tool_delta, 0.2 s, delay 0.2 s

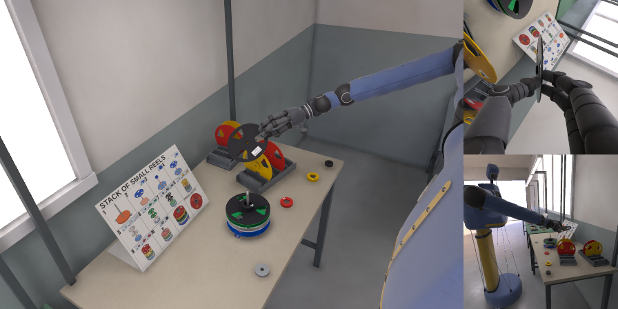R 104 738 1182, -91 34 -22, -22 -87 -44, 0, tips 0 -9 176, 15 9 177, -15 9 178. Base. Camera 1040, -3 58 81, 100 4 0

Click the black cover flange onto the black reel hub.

R613519540469501526500t500527484i500480490m500478488
